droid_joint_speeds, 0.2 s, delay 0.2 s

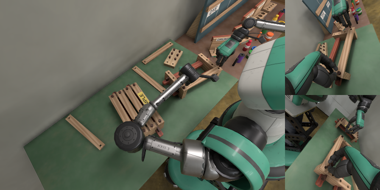R joints 83 108 -72 129 128 -72 -68, 318 -311 138, 0 -2 -100, 12 99 -2, 7, tips 15 38 124, 24 59 125, 6 60 125, -10 43 56, -22 42 50. L joints 98 36 -82 129 71 -66 37, 370 -53 154, 0 1 -100, -52 85 0, 1, tips 15 -34 121, 24 -50 125, 5 -50 125, -10 -43 55, -22 -42 50. Torso joints 203. Base. Camera 157 421 828, 41 -32 -85, -69 -72 -6

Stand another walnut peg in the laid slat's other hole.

[-0.05, 0.01, -0.16, -0.11, 0.17, 0.08, -0.24, 1.00, 0.000, 0.000, 0.000, 0.000, 0.000, 0.000, 0.000, 0.000, 0.000, 0.000, 0.000, 0.000, 0.000, 0.000, 0.000, 0.00, 0.00, 0.00, 0.01, 0.00, 0.00, 0.01, 1.00, 0.008, -0.064, -0.043, -0.012, 0.035, -0.027, -0.003, 0.032, -0.026, 0.000, 0.000, 0.000, -0.002, -0.002, -0.005, 0.000, 0.000, 0.000, 0.00]
